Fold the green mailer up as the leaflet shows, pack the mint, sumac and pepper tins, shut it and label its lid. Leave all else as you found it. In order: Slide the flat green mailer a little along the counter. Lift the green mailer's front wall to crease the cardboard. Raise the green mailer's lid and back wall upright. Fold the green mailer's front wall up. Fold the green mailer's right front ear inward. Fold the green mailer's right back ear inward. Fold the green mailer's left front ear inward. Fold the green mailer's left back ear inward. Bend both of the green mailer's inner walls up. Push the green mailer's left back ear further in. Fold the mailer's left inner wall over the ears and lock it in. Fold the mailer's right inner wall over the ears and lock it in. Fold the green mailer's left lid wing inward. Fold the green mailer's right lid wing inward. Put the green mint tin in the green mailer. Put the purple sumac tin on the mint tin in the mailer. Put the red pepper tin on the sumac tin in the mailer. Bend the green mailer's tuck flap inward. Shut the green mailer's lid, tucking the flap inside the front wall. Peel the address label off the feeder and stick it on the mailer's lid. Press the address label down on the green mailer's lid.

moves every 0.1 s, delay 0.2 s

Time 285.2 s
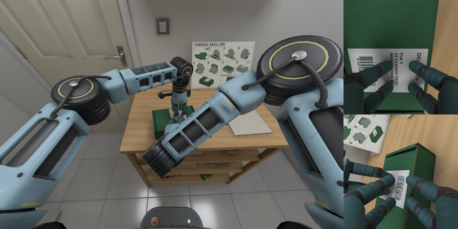C547 R512598325534549580528576442014t519485631i519515631m481515631r481485631e552526297 L510603352500600502484498599022t519519631i519481631m481481631r481519631e450545304 E500547

R501500494e495494497 Lt500504501
Re496495497
hold
hold
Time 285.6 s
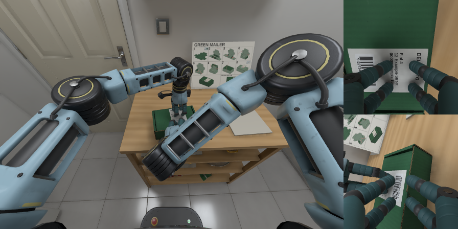C547 R513599323534549580528576442014t519485631i519515631m481515631r481485631e551525297 L510603352500600502484498599022t519519631i519481631m481481631r481519631e450545304 E500547

hold
R506489498494499502500
R513479497488499504500
R525476501486498510500 Lr500505502
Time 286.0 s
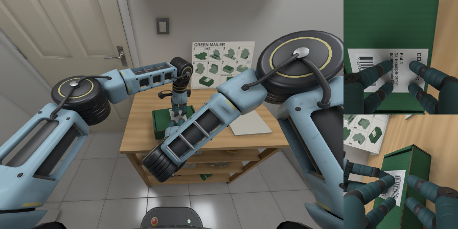C547 R513598322534549580528576442014t519485631i519515631m481515631r481485631e551524296 L510603352500600502484498599022t519519631i519481631m481481631r481519631e450545304 E500547

R534480507487498515500 L499507500498500500500
R540484512488497519500 L499502499
R543485515489497521500 L500496499
R544486514489497521500 L500491497
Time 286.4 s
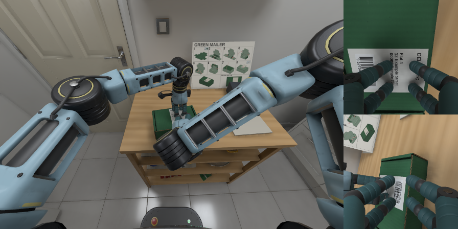C547 R519592322528562574522570433014t519485631i519515631m481515631r481485631e568519294 L510603352500600502484498599022t519519631i519481631m481481631r481519631e450545304 E500547

R544486514490497521500e589521449 L500486495t500502501
R544486514490496517500 L501486489t500498500r500499500
R546486516491494512500 L501489485t500497499r500497499
R548487520492492507500 L501494482t500497499r500496499e494493500
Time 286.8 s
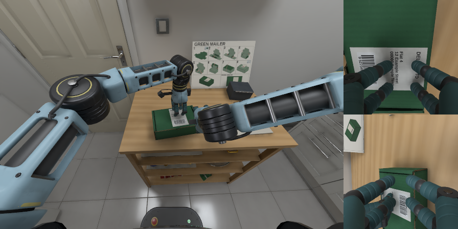C547 R533588326509575566509565424014t519485631i519515631m481515631r481485631e599522279 L510601350500600500484500599025t519522632i519481631m481481631r481523633e450544303 E500547

R550488523493491503500 L501497481r500497499e492492499
R550489524494490500500 L502499481e493493499
R551489524494490499500 L502500481e494497500
R551489524494489498500 L502506482
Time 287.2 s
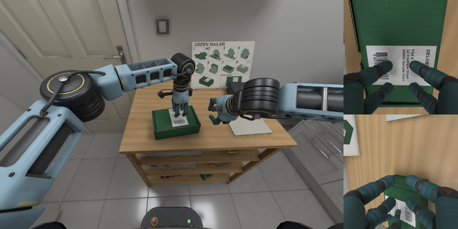C547 R548584332495581558508558419014t519485631i519515631m481515631r481485631e617532263 L511599346500600501484499599022t519519631i519481631m481481631r481520632e447541303 E500547

R548489522494490498500 L501511485
R534492516496493499500 L500513490
R518495508498496499500 L500512495
L499510498
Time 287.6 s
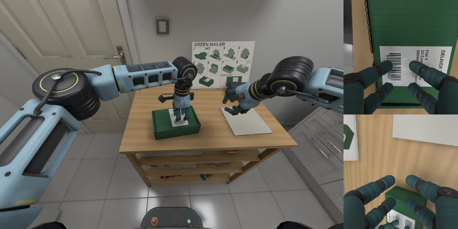C547 R565581340489585551518552416014t519485631i519515631m481515631r481485631e622538255 L512600340500600501484499599022t519519631i519481631m481481631r481519631e444541303 E500547

L499508498
R500499499 L499505498
L499504498
hold
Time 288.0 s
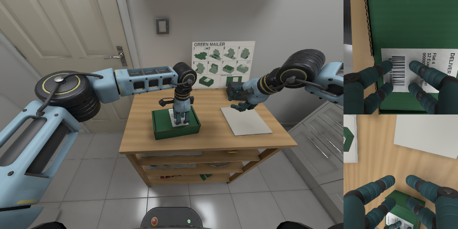C547 R570580342487587549521550416014t519485631i519515631m481515631r481485631e623539254 L512604339500600500484500599022t519519631i519481631m481481631r481519631e444542303 E500547

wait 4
R498499499
hold
R498499499
hold
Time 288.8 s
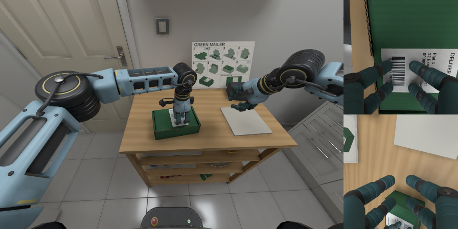C547 R570580342488586549521550416014t519485631i519515631m481515631r481485631e623539254 L512604340500600501484499599022t519519631i519481631m481481631r481519631e444542304 E500547

hold
L499499498
L499493498r500499500
L499488499
L499484499
L499487498r500501500
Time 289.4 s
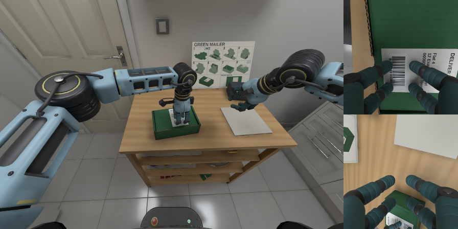C547 R570580342488586549521550416014t519485631i519515631m481515631r481485631e623539254 L512603339500600501484499599022t519519631i519481631m481481631r481519631e444542303 E500547

Lr500501500
hold
hold
hold
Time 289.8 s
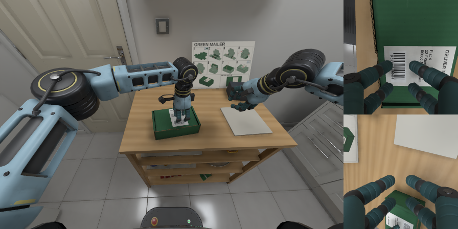C547 R570580342488586549521550416014t519485631i519515631m481515631r481485631e623539254 L512599339500600500484500599022t519519631i519481631m481481631r481519631e444540303 E500547

hold
L498500499
L497500499
hold
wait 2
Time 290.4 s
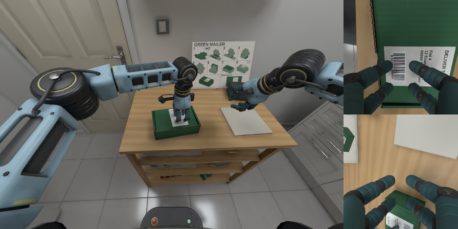C547 R570580342488586549521550416014t519485631i519515631m481515631r481485631e623539254 L512599339500600500484500599022t519519631i519481631m481481631r481519631e444540303 E500547

hold
Rt500488500i500513500m500513500r500488500 L498481499t500512500i500488500m500488500r500511500
Rt500477500i500523500m500523500r500477500 L494465497t500519500i500481500m500481500r500519500
L479463493
Rt500488500 L463471488
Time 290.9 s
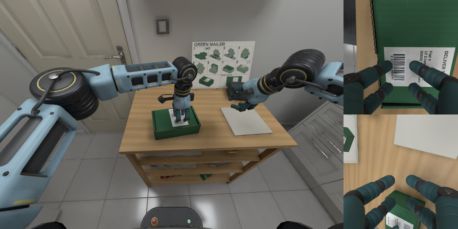C547 R570580342488586549521550416018t519482631i519517631m481517631r481483631e623539254 L512598339500600500484500599026t519521631i519479631m481479631r481521631e444540303 E500547

L450480485
L444484483
L442486482
L443487482
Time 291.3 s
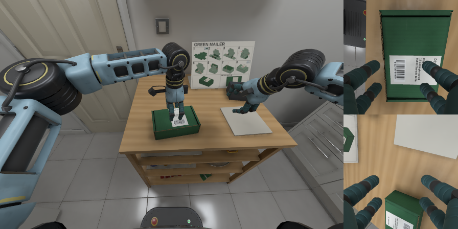C547 R570580342487586549521550416058t519462631i519537631m481537631r481463631e622539254 L502588337500600501484499599059t519538631i519463631m481463631r481538631e433535302 E500547

L443487482
L443486482
L442486482
L443487482
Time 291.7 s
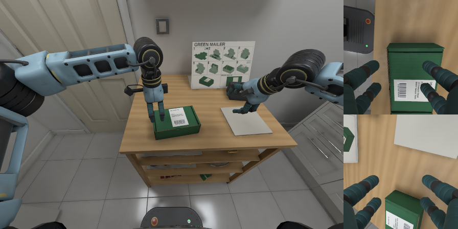C547 R570580342487586549521550416059t519462631i519537631m481538631r481462631e623539254 L484583332500600501484499599059t519538631i519462631m481462631r481538631e416533297 E500547

L443487482e458501468
L446488482e462502468
L460491487
hold
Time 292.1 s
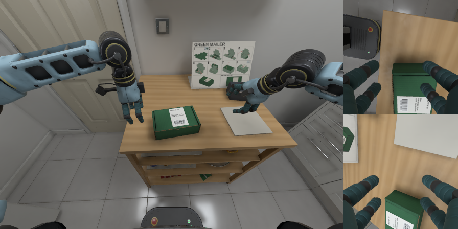C547 R570580342488586549521550416059t519462631i519537631m481538631r481462631e623539254 L466579327501600501484499599059t519538631i519462631m481462631r481538631e400533288 E500547

hold
hold
hold
hold
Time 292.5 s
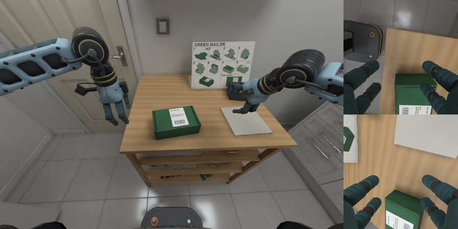C547 R570580342488586549522550416059t519462631i519537631m481538631r481462631e623539254 L456577324500600501484500599059t519538631i519462631m481462631r481538631e393534282 E500547

L499499498
hold
R500499498
hold
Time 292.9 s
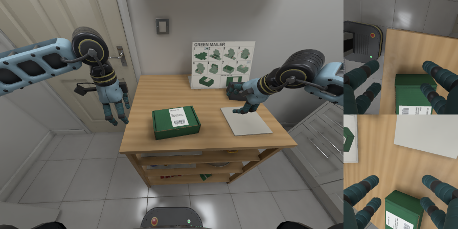C547 R570580342488586549521550416059t519462631i519537631m481538631r481462631e623539254 L456577324500600500484500599059t519538631i519462631m481462631r481538631e393534282 E500547

hold
hold
hold
hold
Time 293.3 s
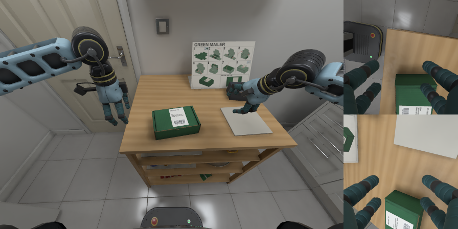C547 R570580342488586549521550416059t519462631i519537631m481538631r481462631e623539254 L456577324500600500484500599059t519538631i519462631m481462631r481538631e393534282 E500547

done
